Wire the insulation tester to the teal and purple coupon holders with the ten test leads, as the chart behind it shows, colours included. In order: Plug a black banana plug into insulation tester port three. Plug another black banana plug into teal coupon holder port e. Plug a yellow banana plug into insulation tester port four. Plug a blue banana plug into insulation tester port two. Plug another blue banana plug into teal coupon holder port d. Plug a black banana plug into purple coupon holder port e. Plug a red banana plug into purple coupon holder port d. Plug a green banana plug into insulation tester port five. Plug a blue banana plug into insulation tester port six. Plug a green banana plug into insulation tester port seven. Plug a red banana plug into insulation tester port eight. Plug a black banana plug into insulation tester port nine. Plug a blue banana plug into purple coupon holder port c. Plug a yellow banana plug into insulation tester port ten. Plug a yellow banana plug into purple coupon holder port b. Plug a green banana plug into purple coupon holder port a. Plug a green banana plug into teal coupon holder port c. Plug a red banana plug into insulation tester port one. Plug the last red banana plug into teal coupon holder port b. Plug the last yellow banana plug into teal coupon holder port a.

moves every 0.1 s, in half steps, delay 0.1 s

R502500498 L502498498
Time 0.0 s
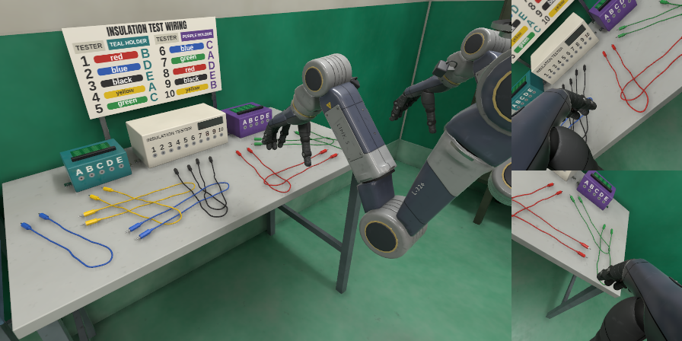C530 R604578450500600500448500586096t515488623i521606624m504606625r487607622l472604602e621578373 L518582419500600500552500414096t515512623i521394624m504394625r487393622l472396602e558591359

R502498500
R502496502
R500494506502500502500
R498492510504500504500e500504512
R496486514504500506500e498504520
R494484518506500508500e496502524
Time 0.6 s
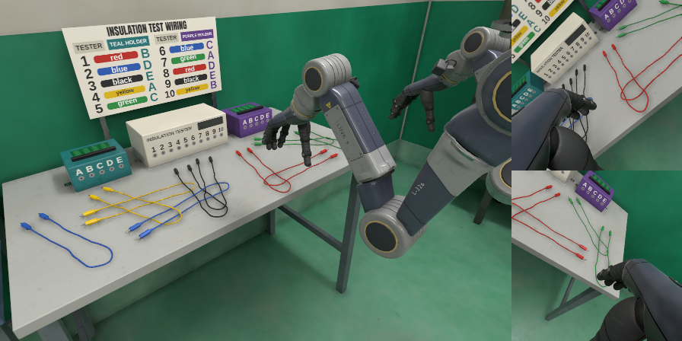C530 R604577451499600501448498586096t515488623i521606624m504606625r487607622l472604602e620578374 L518582419500600500552500414096t515512623i521394624m504394625r487393622l472396602e558591359

R492480524506500508500e494502528
R492476528508498508500e495502534
R492474530510498510500e499504536
R493472534510498510500e499506540
R495468536510498510500e501504546
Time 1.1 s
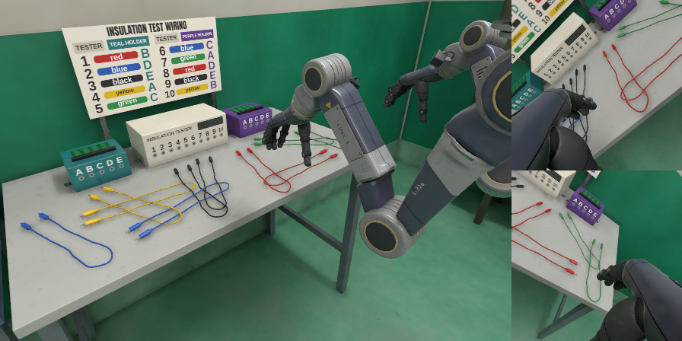C530 R601571459492599508448489585096t515488623i521606624m504606625r487607622l472604602e619579382 L518582419500600500552500414096t515512623i521394624m504394625r487393622l472396602e558591359

R497466538512498510500e503506548
R497464540514498510500e507506552
R499464542514498510500e509506556
R501464542514496508500e515506558
R503466542514496508500e521504560
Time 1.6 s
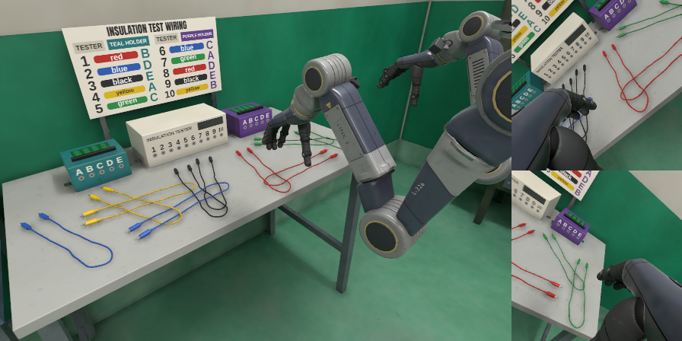C530 R599562469484597518448476582096t515488623i521606624m504606625r487607622l472604602e620580396 L518582419500600500552500414096t515512623i521394624m504394625r487393622l472396602e558591359

R507468542512496508500e525506560
R511470540512496506500e529506560
R513474540512494502500e535506559
R515478538512494502500e541506557
R517484536510494500500e547506555
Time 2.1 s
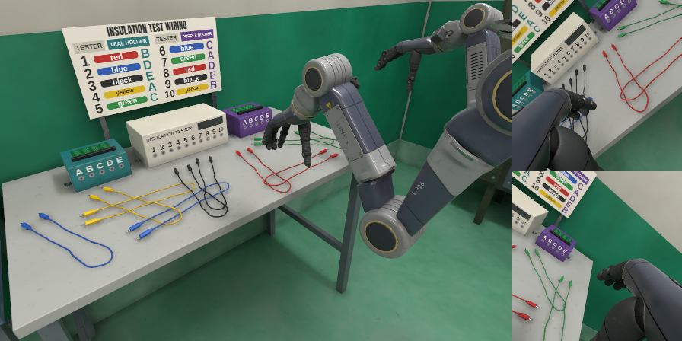C530 R600553483478593529445463575096t515488623i521606624m504606625r487607622l472604602e627582413 L518582419500600500552500414096t515512623i521394624m504394625r487393622l472396602e558591359

R519490534506494500500e551506551
R523496532504494498500e557506547
R526502528504494496500e561506543
R530510526500494496500e565506537
R532518523498494496500e567506531
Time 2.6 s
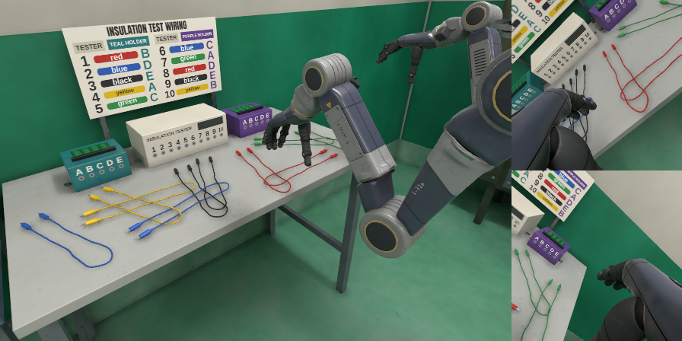C530 R605551492478592533440460570096t515488623i521606624m504606625r487607622l472604602e642583427 L518582419500600500552500414096t515512623i521394624m504394625r487393622l472396602e558591359

R534524521496494496500e568504525
R538528517492494496500e570504519
R542532513490496496500e570502513
R544538509488496498500e568504507
R544542505486498498500e566504501
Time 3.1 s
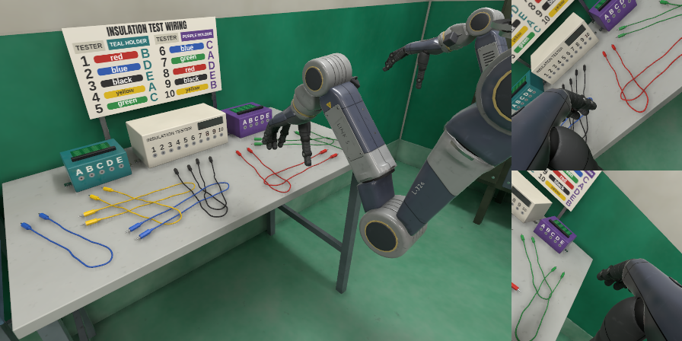C530 R615558498481594527435467569096t515488623i521606624m504606625r487607622l472604602e661584433 L518582419500600500552500414096t515512623i521394624m504394625r487393622l472396602e558591359

R544544501484498498500e566502495
R546544497482498500500e564500491
R548544493480500500500e560500487
R546544489480502502500e554500483
R544542487480502502500e552500481
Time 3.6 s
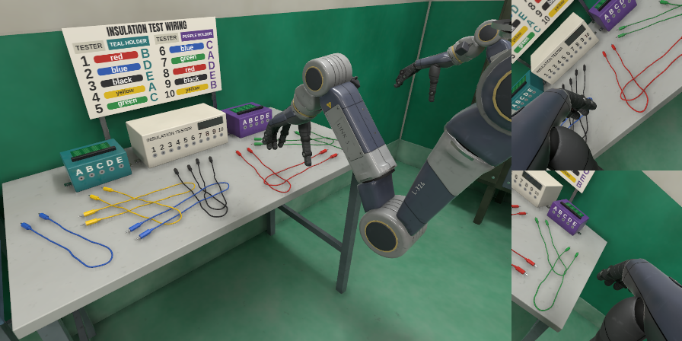C530 R626570498481597513434478571096t515488623i521606624m504606625r487607622l472604602e679585431 L518582419500600500552500414096t515512623i521394624m504394625r487393622l472396602e558591359

R542540485482502504500e548500479
R540538483482502504500e544500477
R538536481482504504500e538500477
R534532481482504506500e534500477
R530530482482504506500e530498478
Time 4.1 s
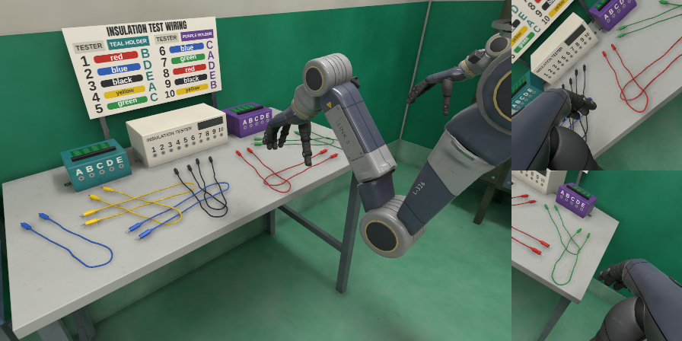C530 R638582494477597494436490576096t515488623i521606624m504606625r487607622l472604602e691586424 L518582419500600500552500414096t515512623i521394624m504394625r487393622l472396602e558591359

R528526482484504506500e526498478
R526522482486504506500e524500480
R522518482488502506500e520500482
R518514484490502506500e516498484
R514512486492502504500e514498488
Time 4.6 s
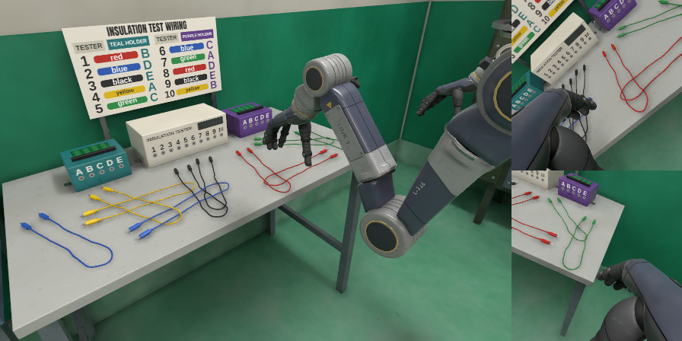C530 R645590488471594481439497579096t515488623i521606624m504606625r487607622l472604602e698586418 L518582419500600500552500414096t515512623i521394624m504394625r487393622l472396602e558591359

R512510490494502502500e510500490 L500500498
R508506492494502502500e508500494
R506504494496502502500e506500496
hold
hold
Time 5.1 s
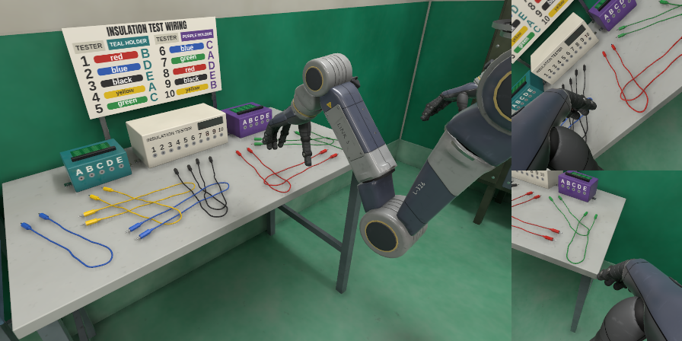C530 R648592486467591476441500581096t515488623i521606624m504606625r487607622l472604602e701586415 L518582419500600500552500414096t515512623i521394624m504394625r487393622l472396602e558591359

hold
hold
R500498496
hold
R500498496
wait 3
Li499500500m500505500r500501500
Li497500500m500529496r500518501l500505503
Li495500500m501554477r501547490l503533506
Li495500500m502553460r502563461l507560489
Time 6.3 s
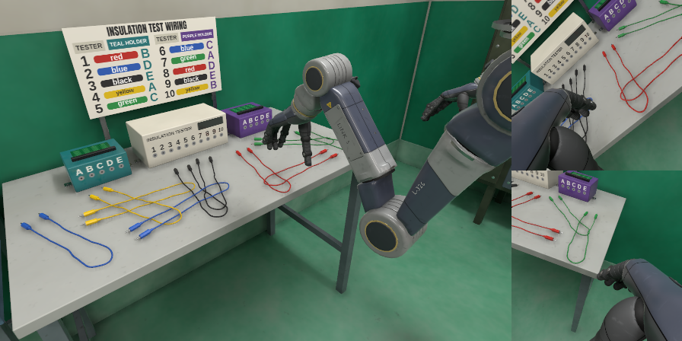C530 R648592486467591476441500581096t515488623i521606624m504606625r487607622l472604602e701586415 L518582419500600500552500414096t515512623i520394624m504403625r487397622l472396603e558591359

Lm502532455r502545449l507558460
Lr501519457l502531454
Lm500501489l501507471
Lm500501496r501500494l500498490
Lr501500498l500499496
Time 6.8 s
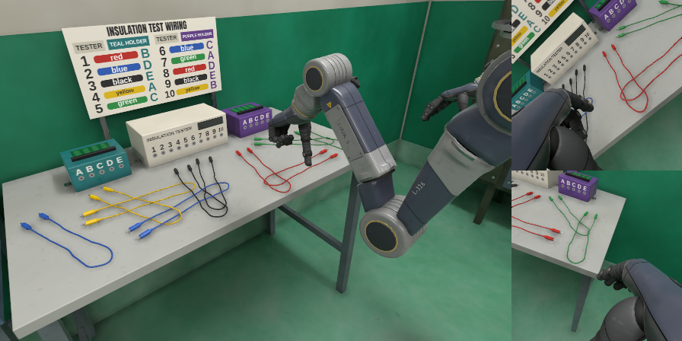C530 R648592486467591476441500581096t515488623i521606624m504606625r487607622l472604602e701586415 L518582419500600500552500414072t515512623i515395624m506456576r489460569l478462564e558591359

Lr500500498l500499497
Ll501500498
Lr500500499
hold
B504501499
B510503498
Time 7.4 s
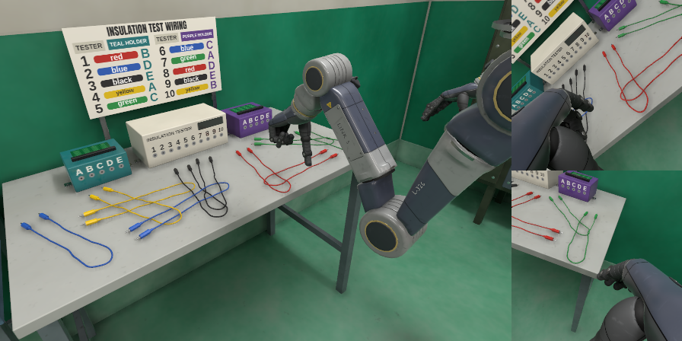C530 R648592486467591476441500581096t515488623i521606624m504606625r487607622l472604602e701586415 L518582419500600500552500414072t515512623i515395624m506457574r490460566l479461560e558591359

B517506496
B524508495
B531510493
B537512492
B542514491
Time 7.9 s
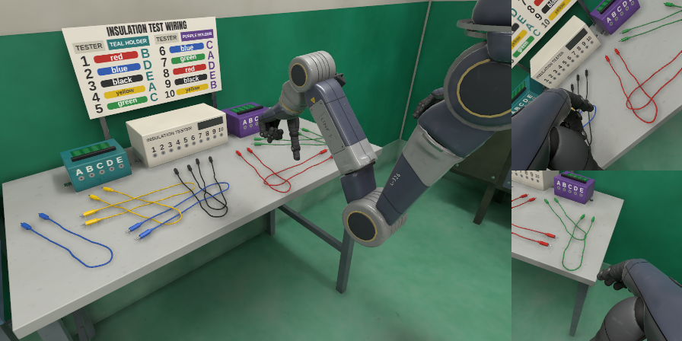C530 R642592493467591477442500582096t515488623i521606624m504606625r487607622l472604602e694586421 L511582429500600500550500414072t515512623i515395624m506457574r490460566l479461560e550591368

B547516490
B551517488
B555518488
B557518488
B559519487
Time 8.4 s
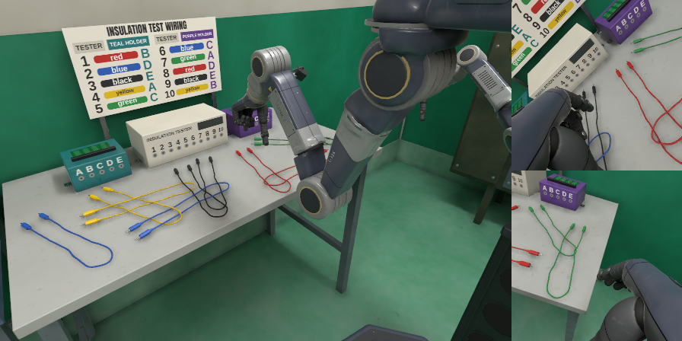C530 R627592511466591478446500584096t515488623i521606624m504606625r487607622l472604602e675586437 L493582452500600500547500412072t515512623i515395624m506457574r490460566l479461560e529591390

B559519487
B559519487
B558519487
B557518487
B554517488
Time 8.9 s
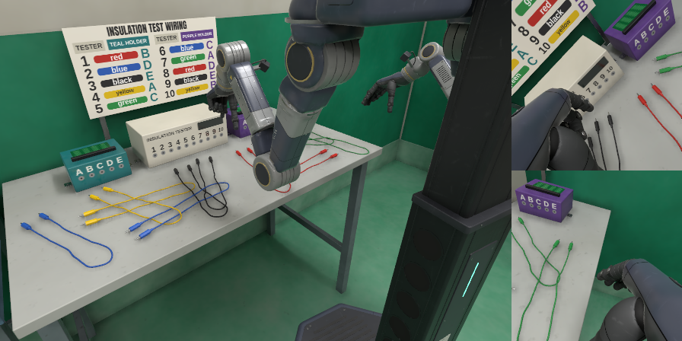C530 R609592534465591480450500587096t515488623i521606624m504606625r487607622l472604602e654586458 L473582482500600500542500409072t515512623i515395624m506457574r490460566l479461560e506591418

B551517489
R502498496 B546516490
B541514491
B536511492
B530509493
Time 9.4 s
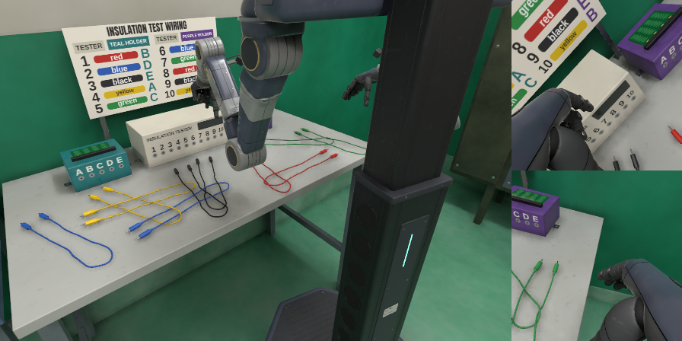C530 R595592554464591481454500589096t515488623i521606624m504606625r487607622l472604602e637586475 L457582507500600500538500408072t515512623i515395624m506457574r490460566l479461560e488591442

B523508495
B516506496
B509503498
hold
hold
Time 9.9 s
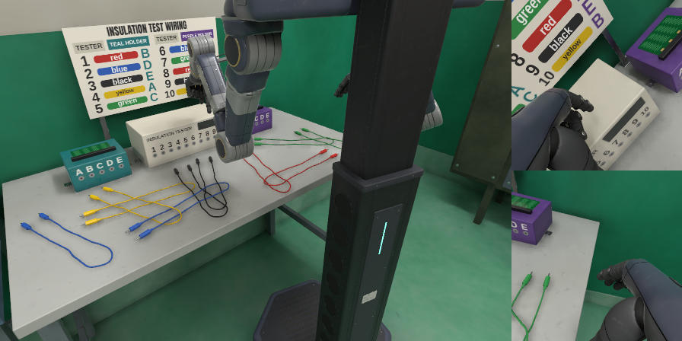C530 R590592562464591482455500589096t515488623i521606624m504606625r487607622l472604602e630586483 L451582519500600500537500407072t515512623i515395624m506457574r490460566l479461560e480591452

hold
hold
hold
hold
hold
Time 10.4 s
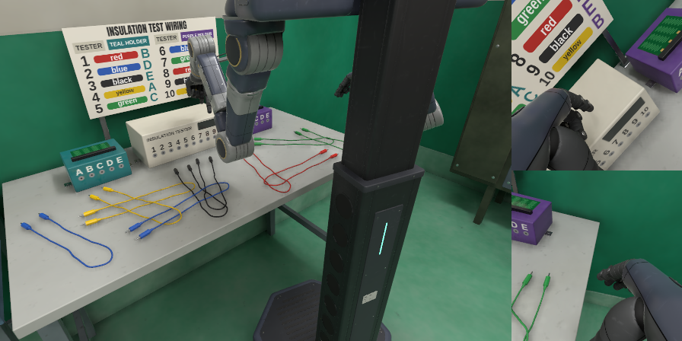C530 R591592562464591482455500589096t515488623i521606624m504606625r487607622l472604602e631586483 L451582518500600500537500407072t515512623i515395624m506457574r490460566l479461560e480591452

hold
hold
hold
hold
hold
hold
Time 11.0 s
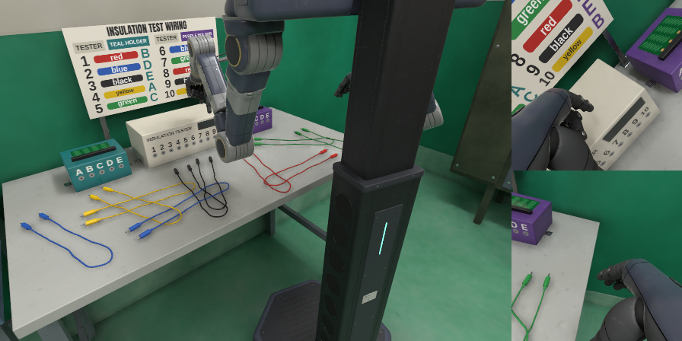C530 R590592562464591482455500589096t515488623i521606624m504606625r487607622l472604602e631586483 L451582518500600500537500407072t515512623i515395624m506457574r490460566l479461560e480591452

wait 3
L496508488502490498500t500498500i500504501
L492518478504476494500t500490501i500516501
L489530464506460490500t500487501i500517497
L485542452508446488500t500487499i500514494
L483548444510438488500t500488493i501513483
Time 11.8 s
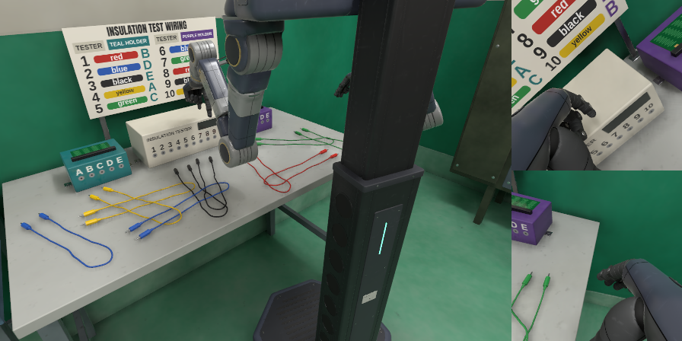C530 R590592562464591482455500589096t515488623i521606624m504606625r487607622l472604602e631586483 L450585515503600502548500412060t515506624i515405625m506457574r490460566l479461560e484594447

L481550442512434488500t500487485i501511486
L481552442514432490500t500489484i501510490
L483552442516432492500t501488489i501509498
L483552442516432494500t501488495i500505500
L483552442516432496500t501490499i500505500
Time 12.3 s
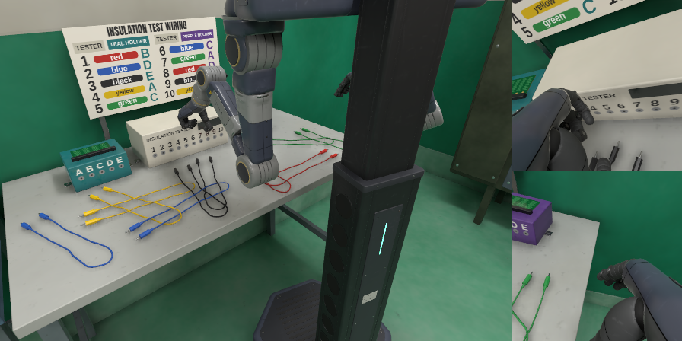C530 R590592562464591482455500589096t515488623i521606624m504606625r487607622l472604602e631586483 L445600500508598520593500462027t516484608i516427608m506457574r490460566l479461560e498598426

L483552444518432500500t500495499i500501499
L483554444518434502500t500499499i501506498m500500499r500500499l500500499
L485558448516438502500t500503500i500503500m500499500r499500500l500500499
L487562454514446502500t501499500r500500501l501500500
L492558472510466502500t501497500m500500501r500500501l500500501
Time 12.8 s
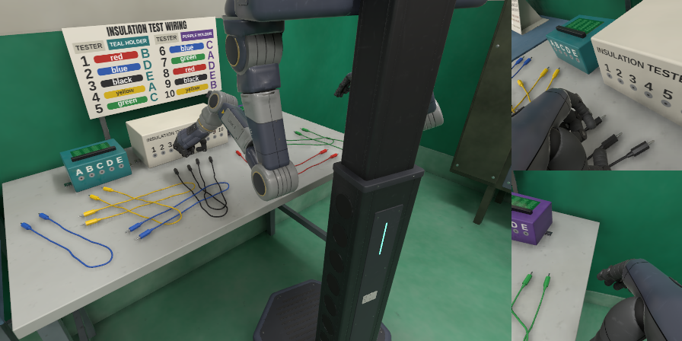C530 R590592562464591482455500589096t515488623i521606624m504606625r487607622l472604602e631586483 L440615485491593536597500524015t516476606i517434607m506457573r490460565l479461559e507595408

L496546488504486502500i500501500
L500526496t501492497i502509496m500500498r500500498l500500499
Lt500499500i500501500m500499500r500500499l500500499
Lt500496499i501504499m500500499r500500499
Lt500502502i499495502m500500501r500500501l500500501
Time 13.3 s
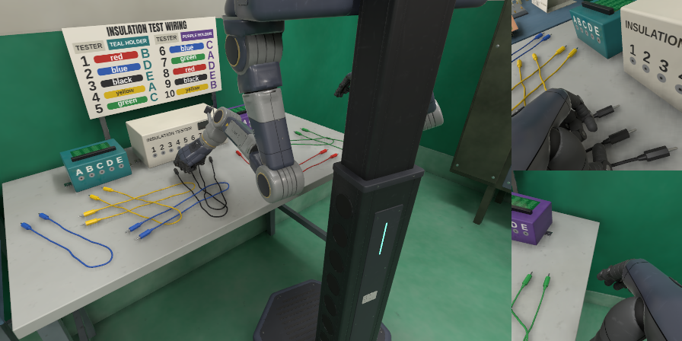C530 R590592562464591482455500589096t515488623i521606624m504606625r487607622l472604602e631586483 L439625482484591538592500538007t518470605i518439606m506456573r490460565l479461559e509593405

Li499497501
Lm500500501
hold
L498498496
hold
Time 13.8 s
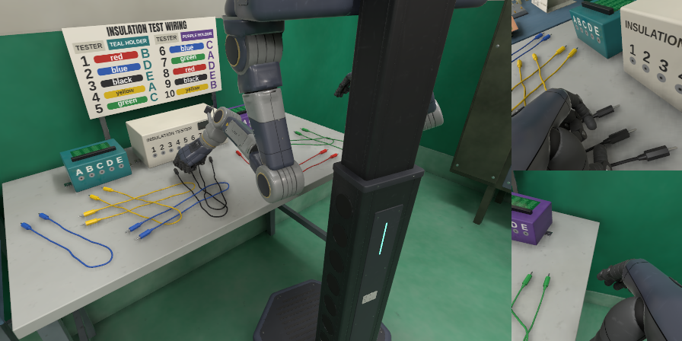C530 R590592562464591482455500589096t515488623i521606624m504606625r487607622l472604602e631586483 L439625482484591538592500538011t518471607i517434608m506456574r490460566l478461560e509593405

hold
hold
L494506512
L488514524
L486520526
L488524520
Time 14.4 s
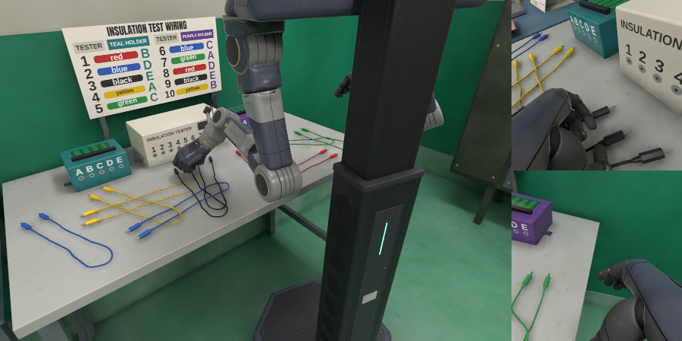C530 R591592562464591482455500589096t515488623i521606624m504606625r487607622l472604602e631586483 L437626484484591538592500538011t518471607i517434608m506456574r490460566l478461560e508594407

L492524510
L498520502
L500512498
hold
Lt499501500
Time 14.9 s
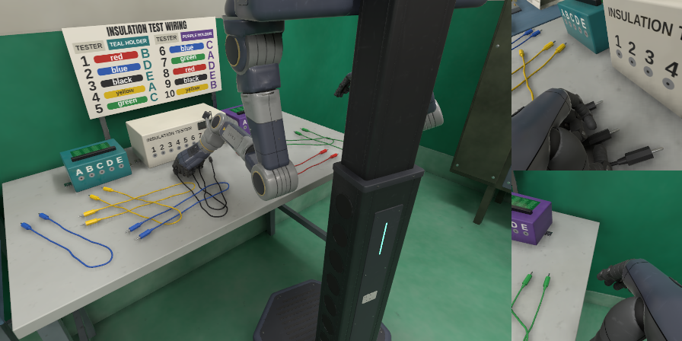C530 R590592562464591482455500589096t515488623i521606624m504606625r487607622l472604602e631586483 L436631488484591538592500538011t518471606i517434608m506456574r490460566l478461560e506595410

hold
Lt499496500i500504500
Li501505500
hold
Lt500497500i501505500
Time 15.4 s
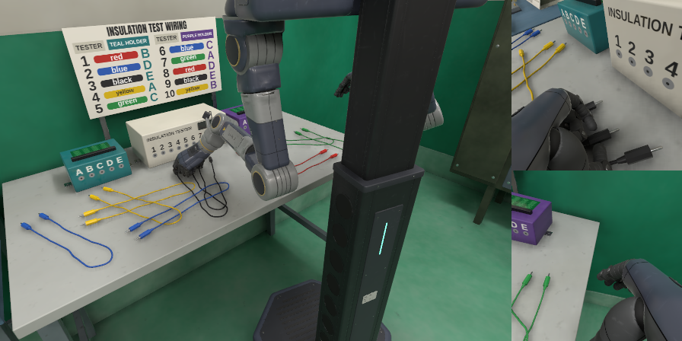C530 R591592562464591482455500589096t515488623i521606624m504606625r487607622l472604602e631586483 L436632488484591538592500538008t518469606i518437608m506456574r490460566l478461560e506595410

Li500505500
Lt500498500i500505500
Li499500500
Lt500493496i501508496m500500499r500500499l501500499
Lt501484491i503515490m500500497r500500497l501500497
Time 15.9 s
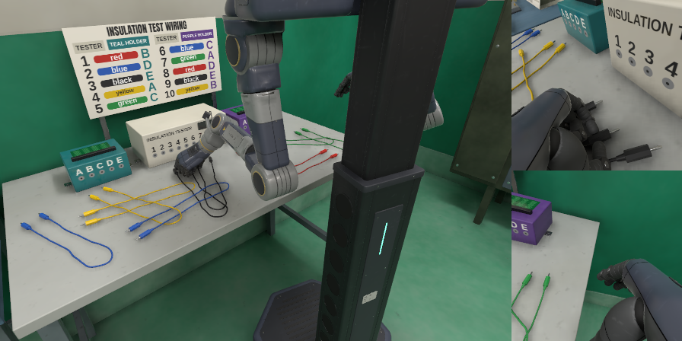C530 R591592562464591482455500589096t515488623i521606624m504606625r487607622l472604602e631586483 L436632488484591538592500538003t518467606i518442608m506456574r490460566l478461560e506595410

Lt503478487i505521486
L500498498t502479488m500500497r500500497l501500497
L500484498m500500497r500500497l501500497
L498464498500498498500t502480488i504519487m500500497r500500497
L490438500502490494500t501484491i503516490m500500497r500500497l500500498
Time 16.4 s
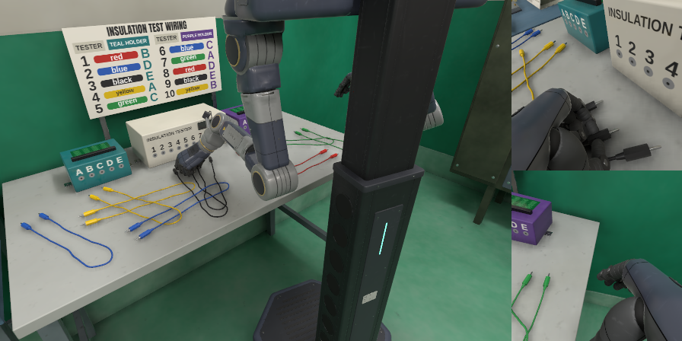C530 R590592562464591482455500589096t515488623i521606624m504606625r487607622l472604602e631586483 L436631488484591537592500538000t518465606i519444607m506456570r490460562l479461556e506595410

L480424502506478490500t501489494i502512493m500500497r500500497l500500498
L468438511510468484500m500500497l500500498
L458466519510466484500t502486493i501513492m500500497r500499497l500499498
L460502525506478490500t502487493i498512493m500500497l500499498
L470526528502492496500t503489494i498510494
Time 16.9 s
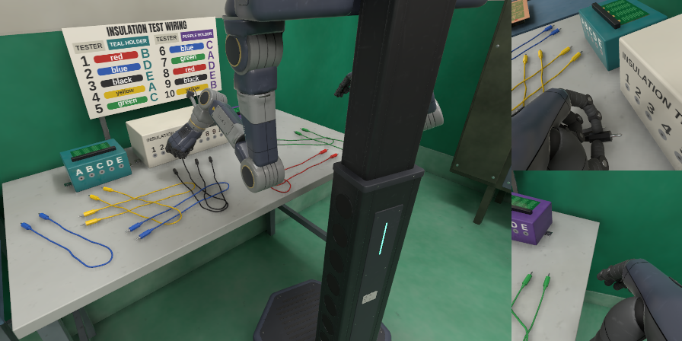C530 R590592562464591482455500589096t515488623i521606624m504606625r487607622l472604602e631586483 L429616490485591540581488557000t516465606i523444608m506456565r491460558l479460553e498598425

L476532528i501510495m500499498r499499499l500499499
L480528524t503487493i502512493
L488516512t502488493r499499499l500499499
Lt502489494i500510494r500498499
hold
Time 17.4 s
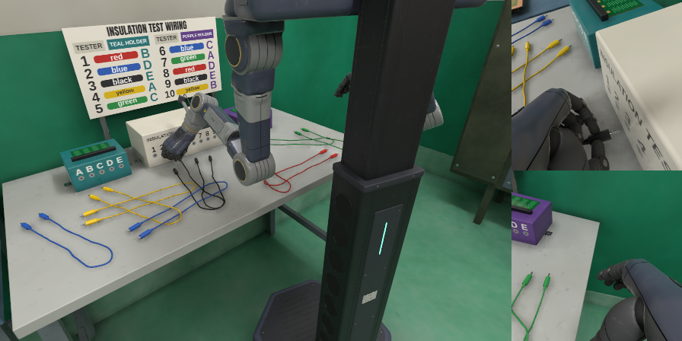C530 R590592562464591482455500589096t515488623i521606624m504606625r487607622l472604602e631586483 L423623497486591540579486560001t517465606i519444608m506455563r490459556l478459551e494598431

hold
hold
L496498504
L492496510
L492498510
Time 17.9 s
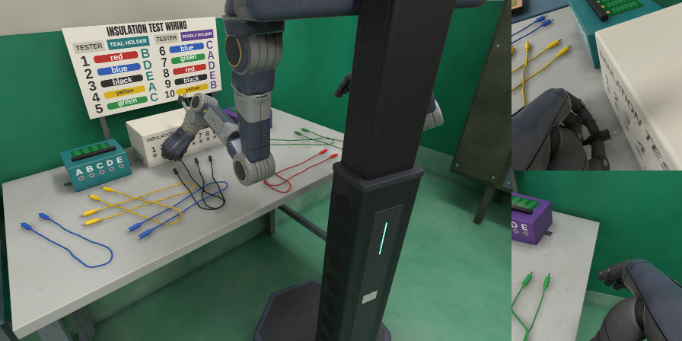C530 R590592562464591482455500589096t515488623i521606624m504606625r487607622l472604602e631586483 L423622498486591540579486560001t518465606i519444608m506455563r490457556l478459550e494598431

L492498508
L492496508
L494496510
L496496508t501488494i502511494
Lt502486493i503513492
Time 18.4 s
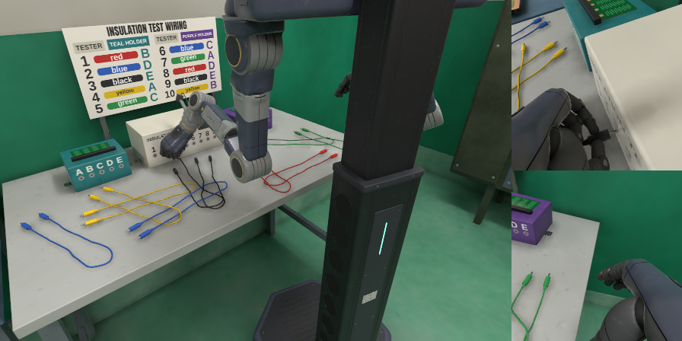C530 R590592562464591482455500589096t515488623i521606624m504606625r487607622l472604602e631586483 L421622500486591540579486560001t517465606i519444608m506455563r490457556l478459550e492597434

Lt502484491i503515490
Lt503482490i504517489
L498498504t504479487i505520486
L496498508502494500500t504478486i505521485
L494498512500490500500
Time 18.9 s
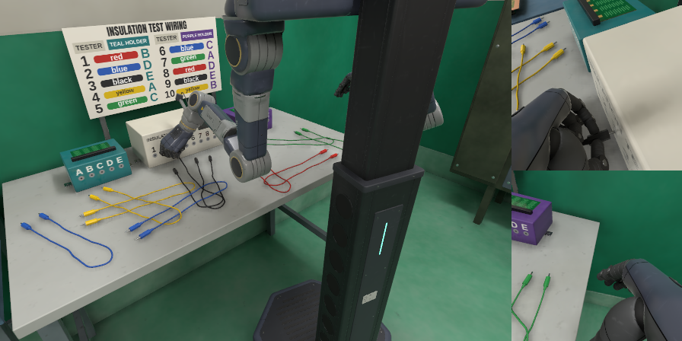C530 R590592562464591482455500589096t515488623i521606624m504606625r487607622l472604602e631586483 L421622501486591540579486560000t517465606i519444608m506455563r490457556l478459550e491597435

L492496516500490502500
L490494518502494502500
L488496518502498500500
L486496518
L488496516
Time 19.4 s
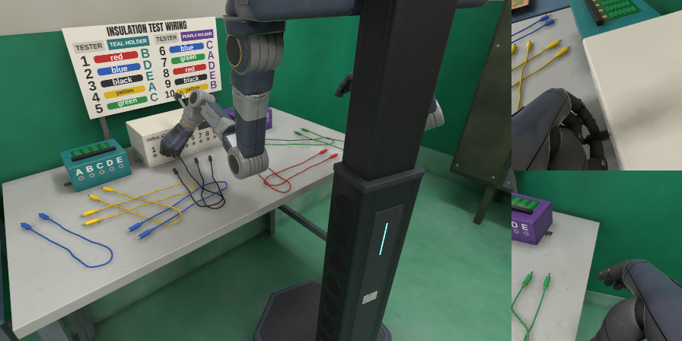C530 R591592562464591482455500589096t515488623i521606624m504606625r487607622l472604602e631586483 L420622503483591539574486566000t516464606i518443608m506455563r490457556l478459550e489596439

L488496516
L488496516
L490496514
L494496508502504502500
L498496500502506502500
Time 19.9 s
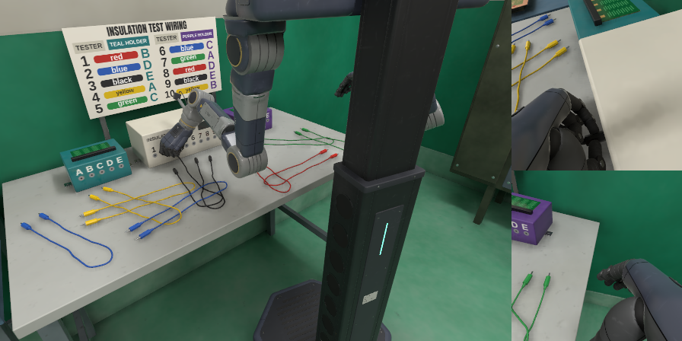C530 R591592561464591482455500589096t515488623i521606624m504606625r487607622l472604602e631586483 L419622503483591538574486566000t514464605i518443608m506455563r490457556l478459550e489596439

L502498496500506500500
L502498494500506500500
L502498496
hold
Lt503482489i504518488l500499500
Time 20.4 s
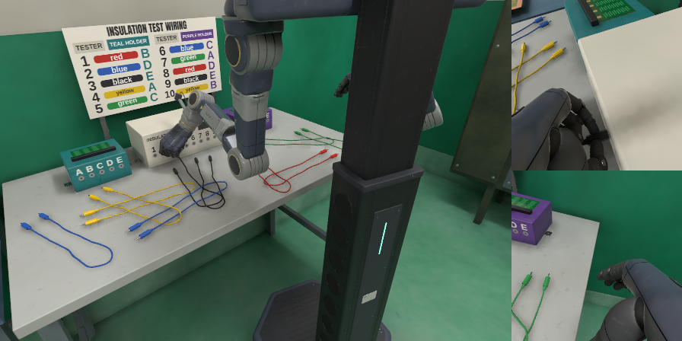C530 R590592562464591482455500589096t515488623i521606624m504606625r487607622l472604602e631586483 L419622503484590539577486563000t516464606i518444608m506455562r490457556l478459550e490597437

Lt503483489i504517488
Lt502486492i503514491
Lt501495498i501505498l500501500
Lt500501500i500499500
Lt500502500i499498500
Lt500503500i499497500
Lt500504499i500497499
Lt500507500i499492499m500501505r500502504l501502502
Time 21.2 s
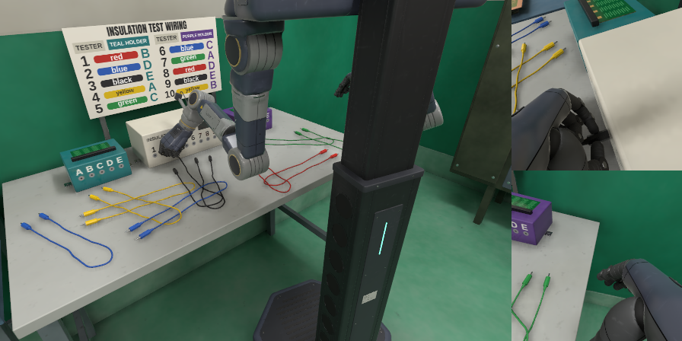C530 R590592562464591482455500589096t515488623i521606624m504606625r487607622l472604602e631586483 L420622503484590539577486563004t516467606i518441609m506455562r490457556l478459550e490597437

Lt501504500i499494499m500501506l501502505
Lm500500506r500502507l501501504
Lm500500506r500501505l501500506
L500496496m500500506
L502484492r500500502l500500504
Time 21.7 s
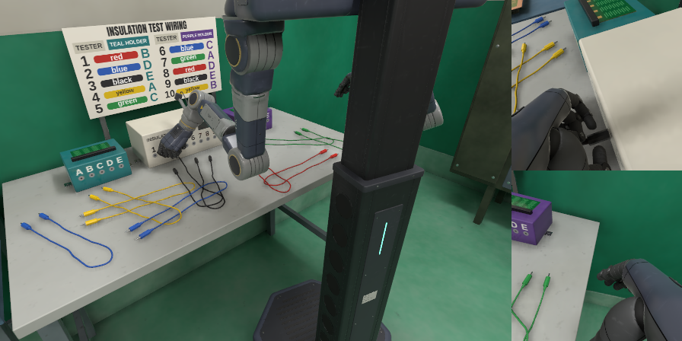C530 R590592562464591482455500589096t515488623i521606624m504606625r487607622l472604602e631586483 L420622503484590539577486563012t517472606i517434608m506456570r490460562l479461555e490597437

L504468484r500500502
L517454468498500504500r500500502
L533452447494502508500r500500502
L533480423492512510500
L524514408492522510500
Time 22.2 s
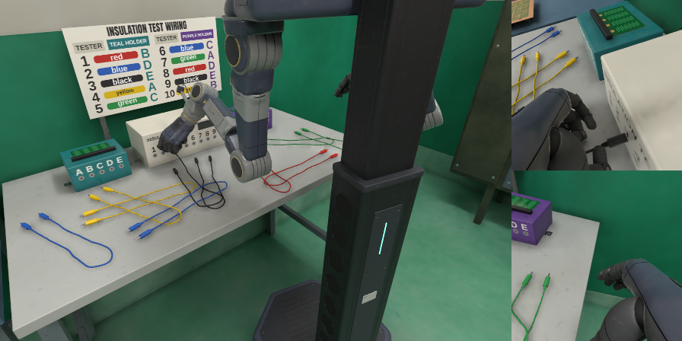C530 R590592562464591482455500589096t515488623i521606624m504606625r487607622l472604602e631586483 L424613496481591538578490562012t517472606i517434608m506456574r490460565l478461559e493597433

L517538412492524510500
L511548432494522508500
L505548462498512506500
L502542488
L500526500
